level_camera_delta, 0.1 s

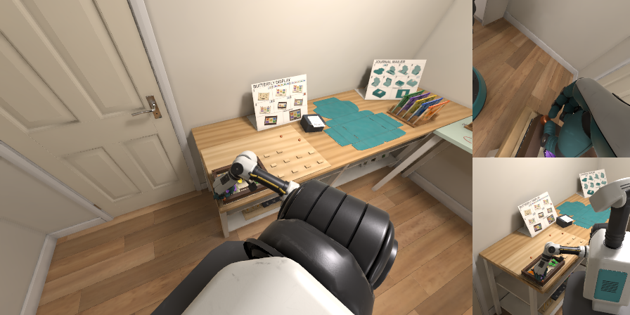R -57 680 354, -2 100 -1, -93 -3 -38, 0, tips 18 35 107, 19 54 108, 7 44 74, -10 40 66, -22 39 59. Base. Head -46 49. Camera 739, 0 75 66, 100 0 0

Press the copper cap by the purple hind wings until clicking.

R501501501500500501500t500503500i501497500m500500500l501500500 B500500500
